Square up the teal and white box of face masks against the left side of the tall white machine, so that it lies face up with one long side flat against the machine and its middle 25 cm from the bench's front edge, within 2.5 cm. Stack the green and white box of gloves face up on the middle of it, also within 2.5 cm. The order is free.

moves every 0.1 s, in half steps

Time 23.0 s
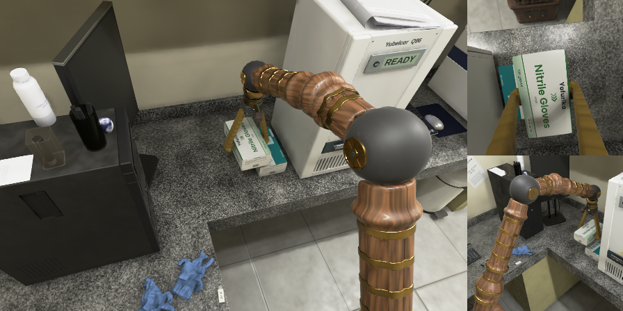C550 R530724450499600500405499468135

R583500547500506498500
R574502541
R557514531502502498500
R538528519
R521532508
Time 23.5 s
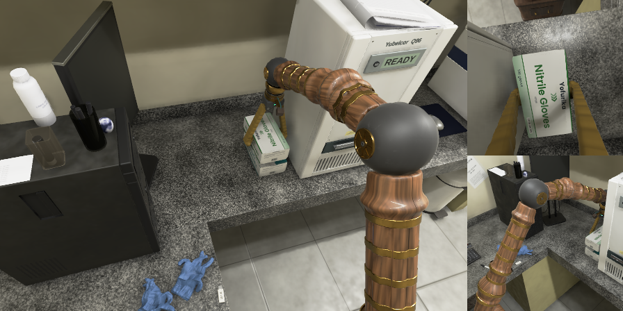C550 R549728459500600500404500471135

R506524503
R500514500
hold
hold
hold
hold
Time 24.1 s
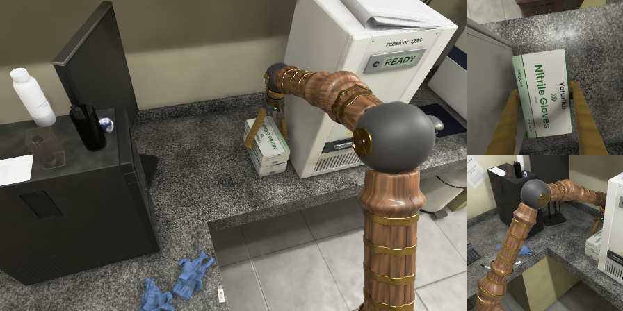C550 R550732460500600500404500471135

R500500500500502500510
hold
hold
hold
hold
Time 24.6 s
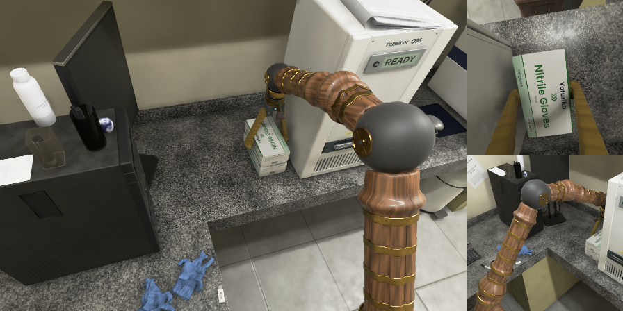C550 R550732460500600500404500472140

hold
R500496500
R500482500
R500464500
R500444498
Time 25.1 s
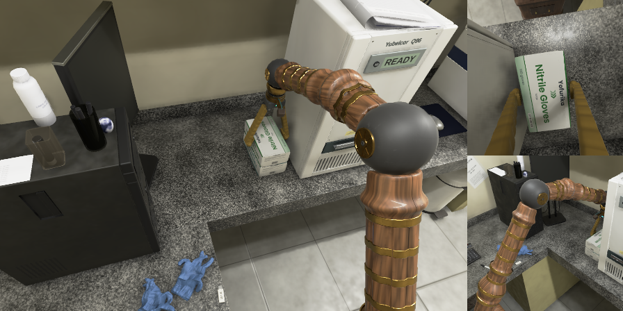C550 R550727460500600500404500472140

R496428498
R481422492
R460430484
R433456474
R416486466
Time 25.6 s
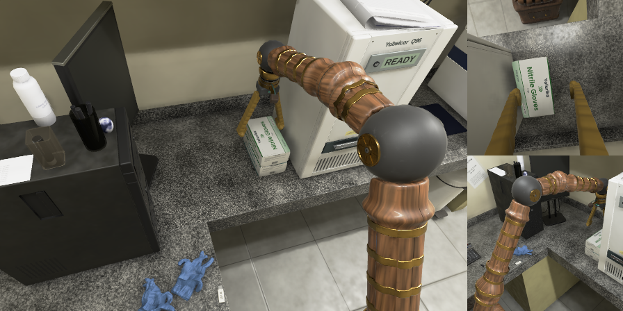C550 R538710455501600500404501472140

R408498462
R408500462
R408502464
R412508466
R427534475
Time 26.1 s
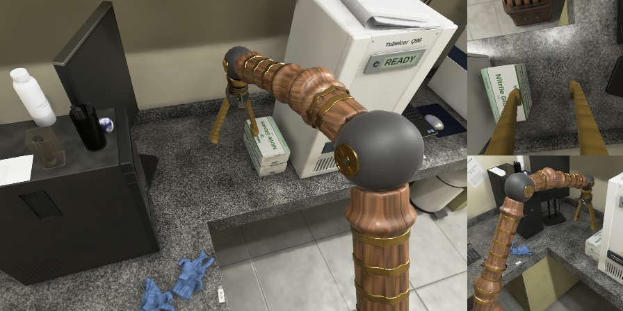C550 R513712446501600501404501472140

R448564485
R478584500
R499590510
R509588511
R509578509
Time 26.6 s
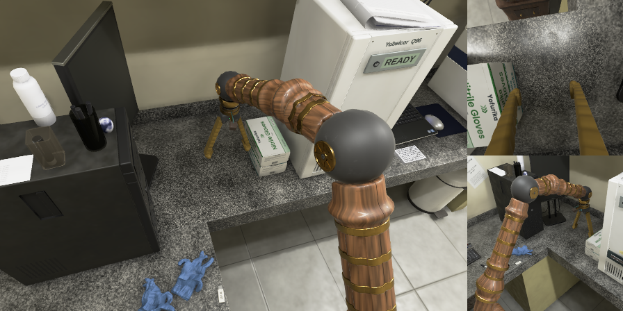C550 R509735447501600500404501472140

R507564509
R505550508
R505534506
R504524504
R502512502
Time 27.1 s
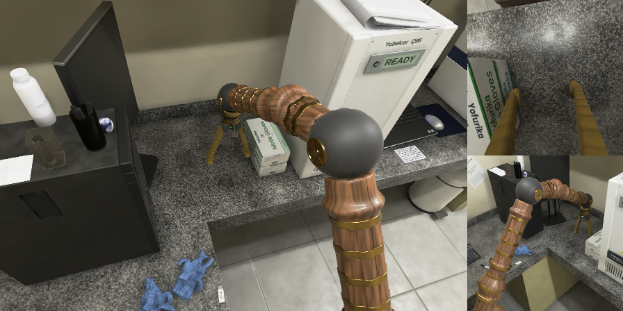C550 R511747448500600500404500472140

hold
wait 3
R502498500
R506498501
R510500503
R510500503
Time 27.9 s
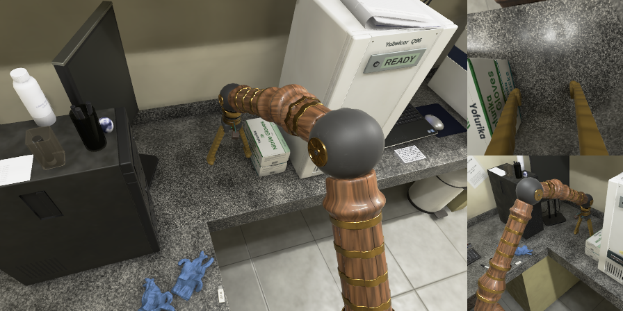C550 R512747449500600500404500472140

R510500503
R510500503
R510500503
R510498503
R512498503
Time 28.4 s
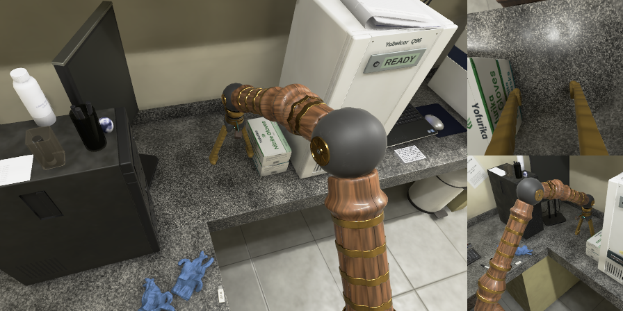C550 R514747449500600500404500472139

R512500503
R512500503
R510500503
R511500505
R513500505
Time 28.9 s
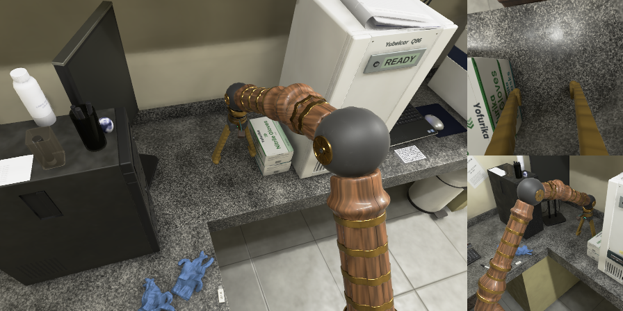C550 R517747450500600500404500472139

R512500503
R512500503
R513500505
R512498503
R512498503
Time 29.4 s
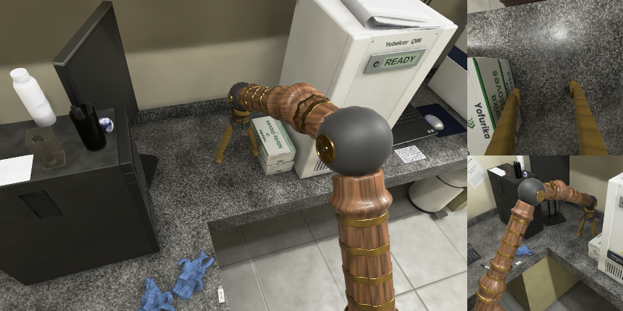C550 R520747451500600500404500472139

R510500503
R510500503
R510500503
R510500503
R498500500
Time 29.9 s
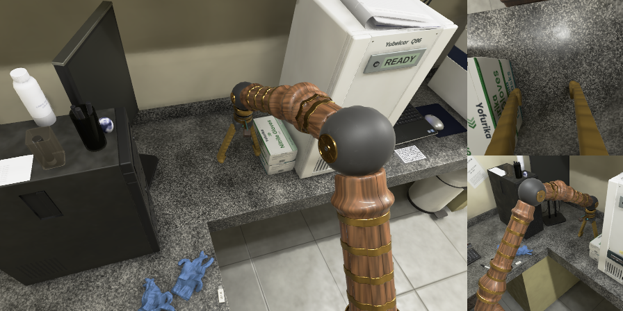C550 R522747452500600500404500472138

hold
hold
hold
hold
hold
R486494495
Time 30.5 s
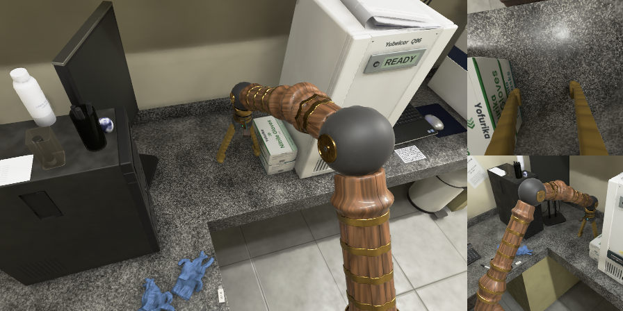C550 R521747451500600500404500472140

R471486487
R461468473
R460452460
R471434448
R486422439
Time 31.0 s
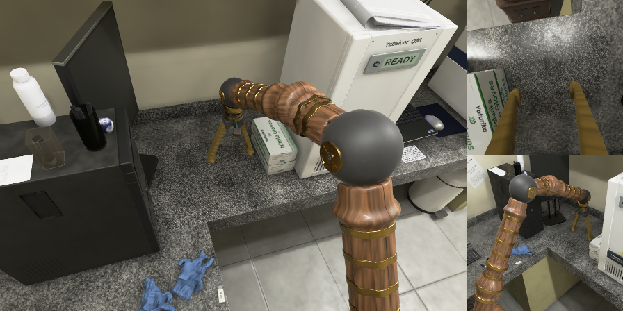C550 R512734441501600501404501472140

R496418436
R494420436
R494426440
R495430446
R496442454
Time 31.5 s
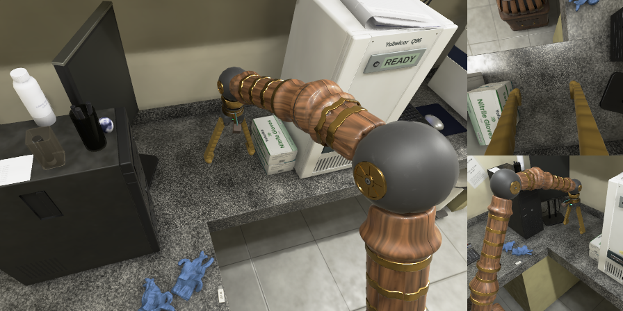C550 R511713425500600501404501472140

R496452462
R498468474
R500478482
R501490492
R500496498
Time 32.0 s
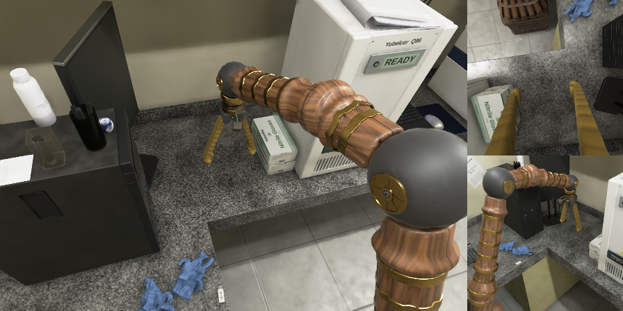C550 R510707419500600500404500472140

hold
hold
hold
hold
hold
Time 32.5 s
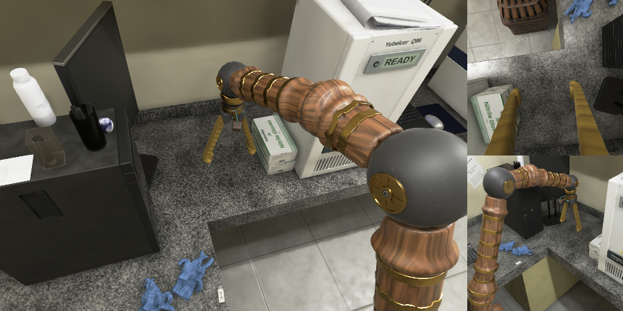C550 R510707419500600500404500472140

hold
hold
hold
hold
hold
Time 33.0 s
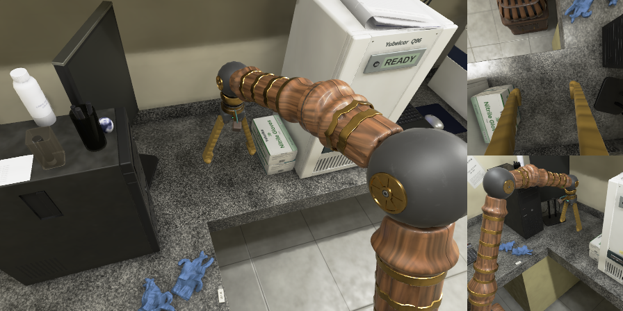C550 R510707419500600500404500472140

done
